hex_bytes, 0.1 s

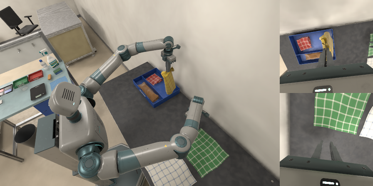R 251 1055 532, -5 100 -4, -82 -7 -57, 30. L 124 839 914, 0 100 0, 51 0 -86, 3. Base. Camera 1150, -10 77 63, 99 13 0

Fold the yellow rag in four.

800800800800800800C46800800800800800800FFF800800800
